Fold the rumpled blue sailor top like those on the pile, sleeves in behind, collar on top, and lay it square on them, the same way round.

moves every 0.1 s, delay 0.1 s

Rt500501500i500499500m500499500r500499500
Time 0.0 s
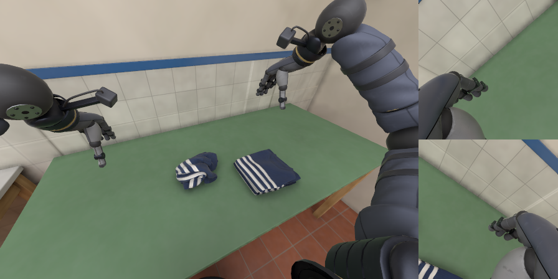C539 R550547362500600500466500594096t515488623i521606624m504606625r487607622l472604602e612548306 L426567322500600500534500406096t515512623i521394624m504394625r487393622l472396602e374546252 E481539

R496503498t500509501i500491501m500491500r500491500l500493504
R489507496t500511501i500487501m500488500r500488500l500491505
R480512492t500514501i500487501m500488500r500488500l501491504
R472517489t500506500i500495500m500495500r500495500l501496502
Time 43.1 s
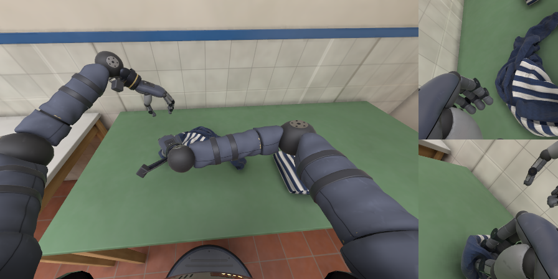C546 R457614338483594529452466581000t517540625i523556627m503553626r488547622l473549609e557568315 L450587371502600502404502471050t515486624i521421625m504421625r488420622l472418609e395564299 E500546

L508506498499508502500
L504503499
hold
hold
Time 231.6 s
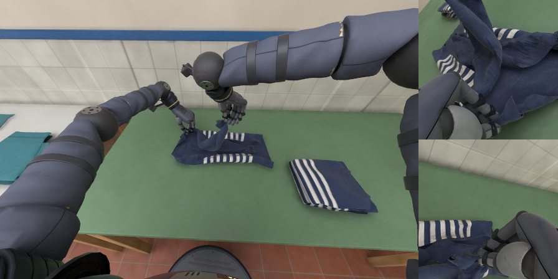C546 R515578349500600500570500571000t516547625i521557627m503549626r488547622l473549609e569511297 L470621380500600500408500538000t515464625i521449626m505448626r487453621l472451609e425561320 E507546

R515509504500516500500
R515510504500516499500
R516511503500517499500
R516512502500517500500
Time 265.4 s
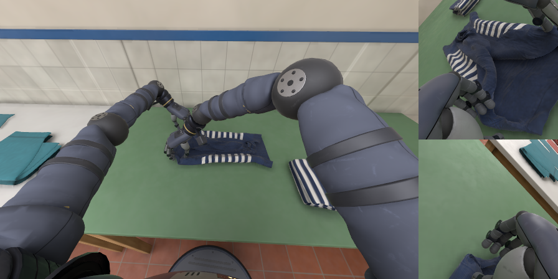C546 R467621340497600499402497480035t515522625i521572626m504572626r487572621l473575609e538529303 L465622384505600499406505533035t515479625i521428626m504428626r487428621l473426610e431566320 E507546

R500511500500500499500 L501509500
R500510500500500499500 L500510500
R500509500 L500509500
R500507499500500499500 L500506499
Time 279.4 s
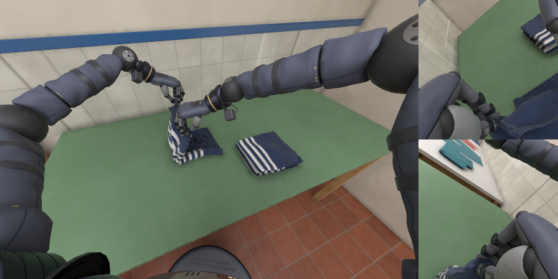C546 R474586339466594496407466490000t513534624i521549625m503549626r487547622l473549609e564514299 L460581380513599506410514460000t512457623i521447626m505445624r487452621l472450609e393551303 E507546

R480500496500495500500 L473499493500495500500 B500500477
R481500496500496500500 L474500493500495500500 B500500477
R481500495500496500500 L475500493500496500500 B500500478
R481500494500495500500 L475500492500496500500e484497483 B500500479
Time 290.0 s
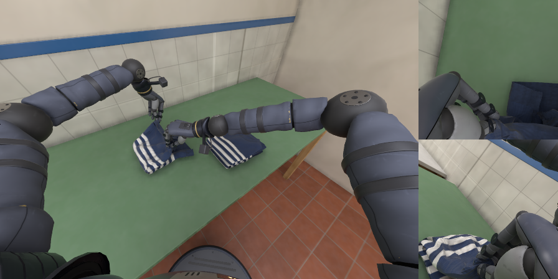C546 R460604342448585509416447514000t513535624i521549625m503549627r487547622l473549609e571544308 L439602380490593464477463410000t512457623i521447626m505445624r487452621l472450609e397551307 E507546

R505510503 L505511504
R505509503 L506511504500500499500
R504509503 L506511503
R504510503 L505511503
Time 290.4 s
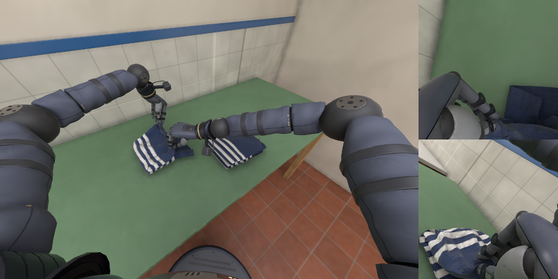C546 R462608344448585509416447514000t513535624i521549625m503549627r487547622l473549609e572547308 L441607381491593464477463410000t512457623i521447626m505445624r487452621l472450609e399553308 E507546

R504510502 L505511503
R504509502 L505511502
R504509502 L504511502e504502503
R504509502 L503512502e504501503
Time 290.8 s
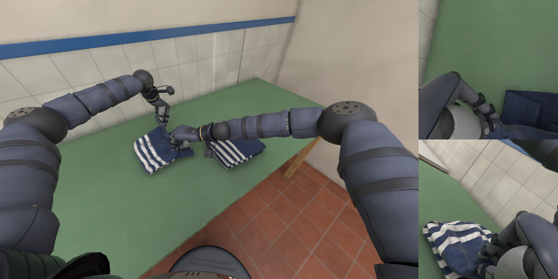C546 R463612345448585509416447514000t513535624i521549625m503549627r487547622l473549609e572550308 L443612382491593464477463410000t512457623i521447626m505445624r487452621l472450609e401555310 E507546

R503509502 L503512502
R503509502 L504512502
R503509501 L504511502
R504509502e498502500 L503511501e502503500
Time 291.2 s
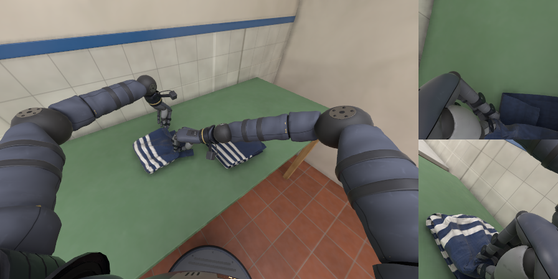C546 R465616346448585509416447514000t513535624i521549625m503549627r487547622l473549609e573553308 L445617384491593464477463410000t512457623i521447626m505445624r487452621l472450609e403556311 E507546

R503507502e497500501 L502509501e503504502
R501505501 L502507501
hold
hold
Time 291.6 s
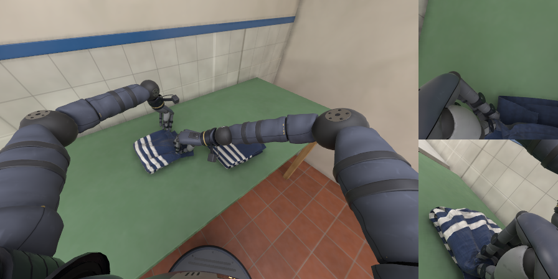C546 R466619346448585509416447514000t513535624i521549625m503549627r487547622l473549609e572554308 L446621384491593464477463410000t512457623i521447626m505445624r487452621l472450609e404558311 E507546

hold
L500500500
hold
hold
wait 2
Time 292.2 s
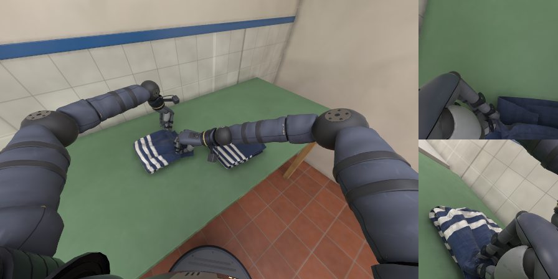C546 R466619346448585509416447514000t513535624i521549625m503549627r487547622l473549609e572554308 L446621384491593464477463410000t512457623i521447626m505445624r487452621l472450609e404558311 E507546

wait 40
R501501499 L502500500
R501502499 L503501500
R501502500 L504502499
R500503500 L505502499
L505502499499500500500
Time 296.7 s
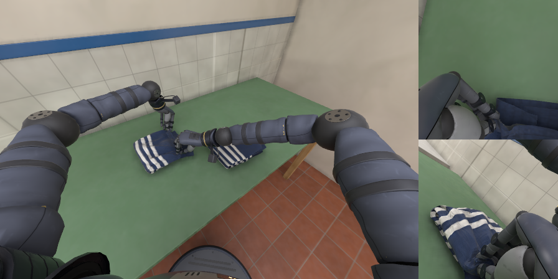C546 R466620346448585509416447514000t513535624i521549625m503549627r487547622l473549609e572554308 L447621384491593464477463410000t512457623i521447626m505445624r487452621l472450609e404558312 E507546

R500502500 L504501499
R501501500 L502500500
hold
L500500500
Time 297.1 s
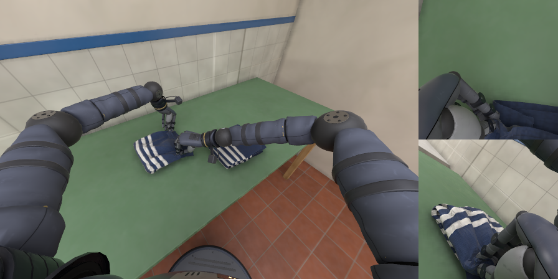C546 R466621346448585509416447514000t513535624i521549625m503549627r487547622l473549609e572555308 L448622384491593463477462411000t512457623i521447626m505445624r487452621l472450609e405559312 E507546

hold
Rt506532486
Rt505528489i498485493m502492495r500502500l499502500 Lt507476488i498519492m500504498r500498500l500498500
Rt504513495i499499498m501504498r500510501l499507501 Lt505492496i499506497m500498500r500492501l499494500
Rt503497500i500512501m501514499r500515501l499517501 Lt504509500i500492500m499493501r500486500l499488500
Rt502491501i500515501r500515500 Lt503514502i500491499m499492502r500489500l500486500
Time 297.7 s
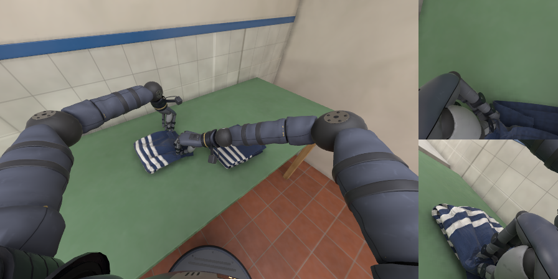C546 R466621346448585509416447514001t513537623i521552626m504553626r487552622l472553610e572555308 L448622384491593463477462410000t511457623i521446626m505443624r487448622l472447609e405559312 E507546

Rt502488501i500517500m500514499r500510499 Lt504516502i500487499m500493501r501493499
Ri500510499m500507500r500506499l501506499 Lt501510501i500492499r500494500l501494500
Rt500497500i500503499m500503500 Lt500503500i500497500m500499500l501497500
Rt500501500
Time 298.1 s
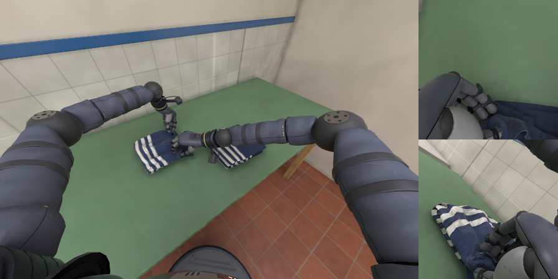C546 R466621346448585509416447514027t515526624i521568625m504567625r487565621l472567610e572555308 L448622384491593463477462410022t515472624i521435625m504435625r488437621l472434609e405559312 E507546

Lr500499500
Ri500499500
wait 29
R500496500500500499500 L500497500501500500500
R500492500500499498500 L500493500
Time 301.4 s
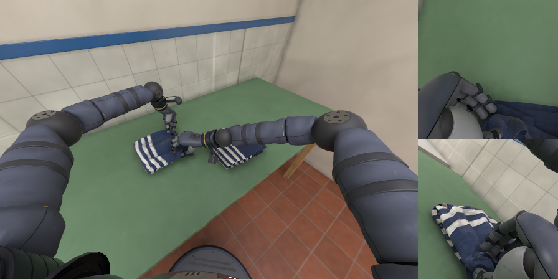C546 R466621346448585509416447514024t515528624i521566625m504566625r487566621l472569609e572554308 L448622384491593463477462410021t515471624i521436625m504436625r487435621l473433609e405558312 E507546

R500489499499498497500 L499489500502500500500
R500486499499498496500 L499487500502500500500
R499486499500497495500 L498487501503500500500
R498487499500495494500 L497487500503500500500
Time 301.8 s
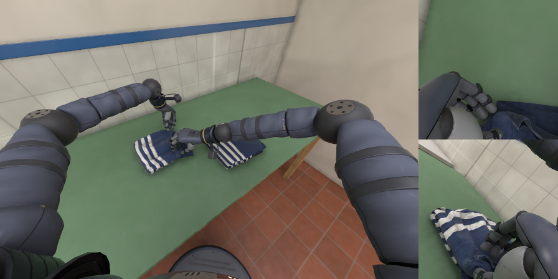C546 R466616346452587507413452512024t515528624i521566625m504566625r487566621l472569609e568544308 L448617384491594466477465409021t515471624i521436625m504436625r487435621l473433609e403556311 E507546

R497489500499493493500 L494489500504498499500
R495490500500492492500 L492490500504497499500
R494491499500491490500e473479496 L491491500504497499500
R494492499500491490500e473484496 L491491499505497499500
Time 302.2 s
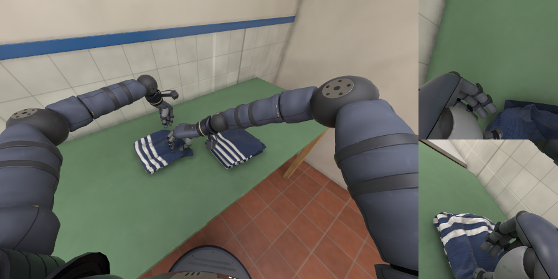C546 R465611345462592502408462502024t515528624i521566625m504566625r487566621l472569609e557533307 L445612384493596471479470407021t515471624i521436625m504436625r487435621l473433609e399555308 E507546

R495492500500491490500e473488496 L491491499505497499500
R494492500500491490500e476492496 L491491500505497499500
R495494500500492492500e481496497 L493493500504498499500
R496496499500494495500e487499498 L496496499502499499500
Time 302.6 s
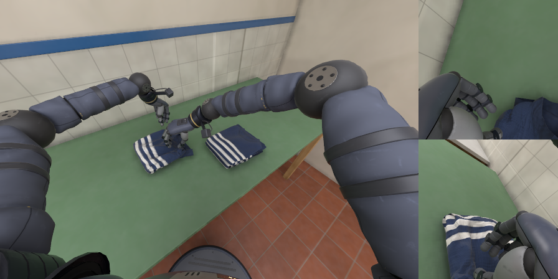C546 R463608345476597498404476489024t515528624i521566625m504566625r487566621l472569609e547529305 L441609385495598479483478404021t515471624i521436625m504436625r487435621l473433609e394554305 E507546

R499497500500497497500e494500499 L498498500
hold
hold
hold
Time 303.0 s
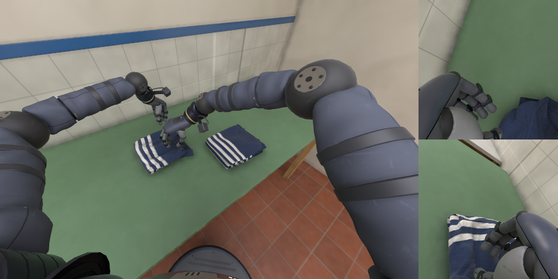C546 R462607345480598497403480485024t515528624i521566625m504566625r487566621l472569609e545529305 L441608385496598480483479404021t515471624i521436625m504436625r487435621l473433609e393554304 E507546

R501501500500504501500t500495500i500505500m500505500r500505500l500505500 L500500499500499500500t500504500i500496500m500496500r500496500l500495500
R502501500500507501500t500490500i500509500m500509500r500510500l500510500 L500501500500498500500t500511500i500489500m500489500r500489500l500489500
R503500499500511501500 L501501500500496500500m500489500l500489500
R503501499500514501500 L501501500500496500500
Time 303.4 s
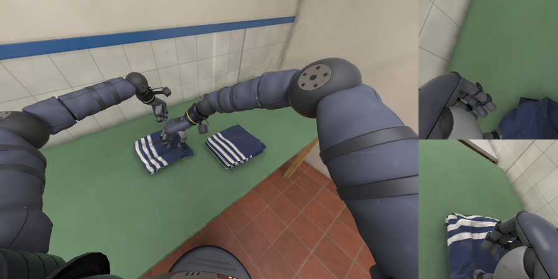C546 R463608345479598498403479491032t515524624i521570625m504571625r487571622l472573609e547528305 L441608385497598479485479403028t515475624i521432626m504432625r487431621l473429609e394554304 E507546

R504501499500515501500i500502500m500502500 L501501499500495500500r500497500
R504501499501515501500 L501502499500495500500
R504501500501515501500 L501502499500496500500
R504501500500515501500 L500501500499496500500
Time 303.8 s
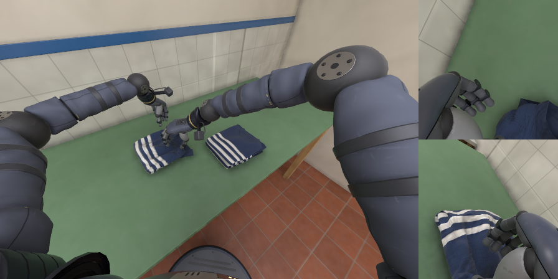C546 R464608345478597504404477515043t515518624i521576625m504576625r487576622l472578609e553523304 L441609384498598479492479402043t515482624i521425625m504424625r487424621l473422609e394554305 E507546

R504501500500515501500 L501501500499495500500
R504502499500515501500 L501501500500495500500
R504501499500515501500 L501502500500495500500
R504501500501515501500 L501502500500495500500
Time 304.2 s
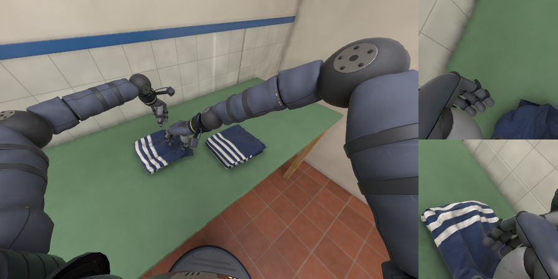C546 R466609345477597509410476536043t515518624i521576625m504576625r487576622l472578609e556522303 L441609384500598479499479402043t515482624i521425625m504424625r487424621l473422609e395554305 E507546

R503501500501515501500 L501501499500495500500e501496500
R503502499500515500500e509508503 L501501499500496500500
R503501499500515501500 L501500500500496500500
R504501500500514501500 L501501500499496500500
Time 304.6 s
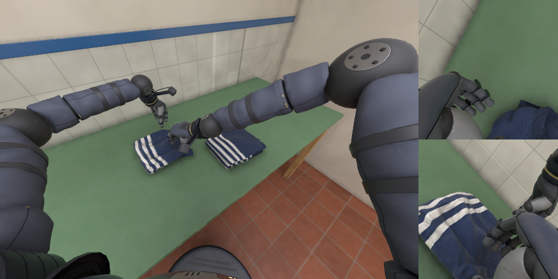C546 R468609346479597515421475556043t515518624i521576625m504576625r487576622l472578609e561525304 L442610384502598478506478403043t515482624i521425625m504424625r487424621l473422609e395553306 E507546

R503501500500512501500e508513504 L501502500499496500500
R502501500500509500500 L501501500500497500500
Re504507502
hold
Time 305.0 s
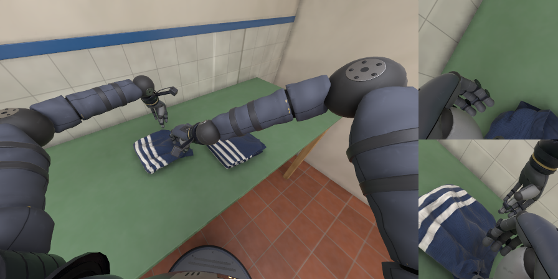C546 R469610346481597518431474568043t515518624i521576625m504576625r487576622l472578609e563529305 L442611384503597478511478403043t515482624i521425625m504424625r487424621l473422609e396553306 E507546

hold
hold
R499503500t500503500i500498500m500498500r500498500l500497500 L500503499
R498507500500500499500t500506500e499510503 L501506499
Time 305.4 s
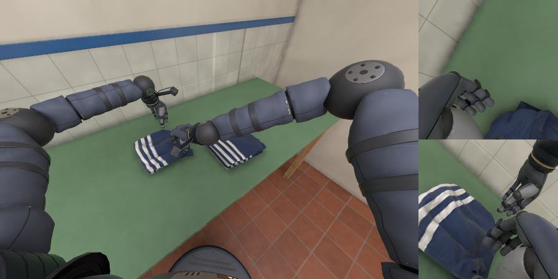C546 R469610346481597518431474568043t515518624i521576625m504576625r487576622l472578609e563530306 L442611384503598478511478403043t515482624i521425625m504424625r487424621l473422609e396553306 E507546

R498511501t500502500i500498500m500498500e501515504 L502510499501500501500
R499513501499500499500t500506499i500497499m500498499e501520505 L503513498502500501500
R499514501499500499500t500499500i500499500m500499500e502518504 L503514498502500500500
R499513501499500499500e501515503 L502513498
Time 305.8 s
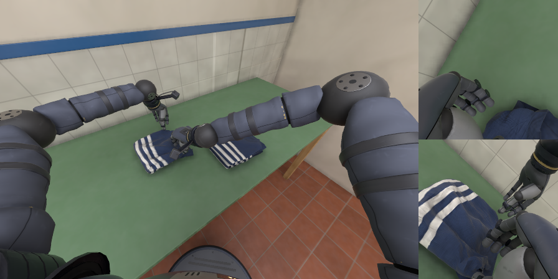C546 R468615346483597517431476568035t515523624i521572625m504573625r487574622l472576609e564537308 L443616384502598480511480403043t515482624i521425625m504424625r487424621l473422609e395555306 E507546

R499512500t500497501i500501501e500515503 L501511498501500500500
R499511500500500499500e500517503 L501509499
R500509501e502516502 L501508500
R500508500e504514501 L501508500
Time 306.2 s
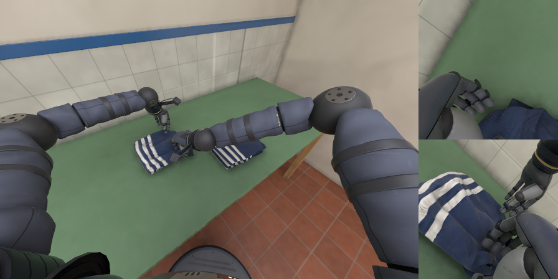C546 R468620346484597516431477568038t515520625i521573626m504573625r487574622l472576609e564544309 L444620383502598481511481402043t515482624i521425625m504424625r487424621l473422609e395557306 E507546

R500509500e504514501 L500508500
R500509500e503514501 L500507499
R500508500e502516501 L500507499
R500508500e504514500 L500508499
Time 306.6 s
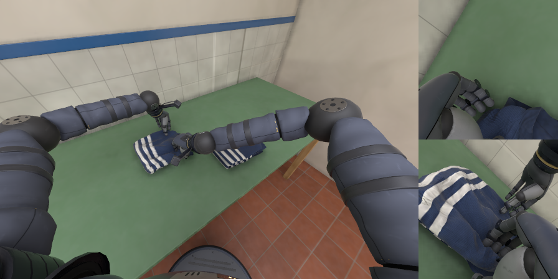C546 R468623347484597517431477568038t515520625i521573626m504573625r487574622l472576609e565548309 L444623383502598481511481402043t515482624i521425625m504424625r487424621l473422609e396558306 E507546

R501507500e503510500 L500506500
R500505500 L500504500
hold
hold
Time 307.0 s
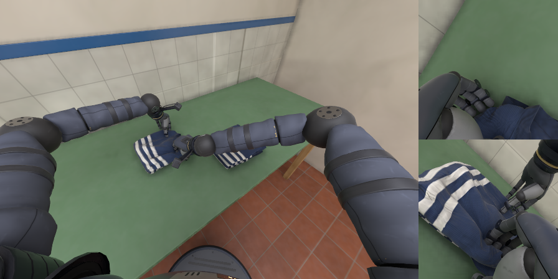C546 R468626347484597517431477568038t515520625i521573626m504573625r487574622l472576609e566553309 L444626383502598481511481403043t515482624i521425625m504424625r487424621l473422609e396559306 E507546

hold
hold
hold
Rm500501500
hold
hold
L500501500
hold
Rt500499500i500500499
Rm500499500
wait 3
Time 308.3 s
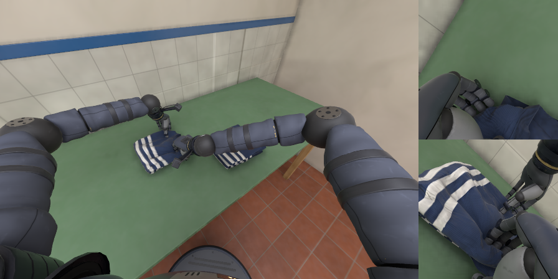C546 R468626347484597517431477568038t515520624i521573626m504573625r487574622l472576609e566553309 L444626383502598481511481402043t515482624i521425625m504424625r487424621l473422609e396559306 E507546

hold
Ri500499501
Ri500500501
hold
hold
Rt501499500
Ri500499500
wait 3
Li499499500
hold
Rm499500500
Ri500500499
hold
Li501499500
hold
Rm501500500
Ri500500501
hold
hold
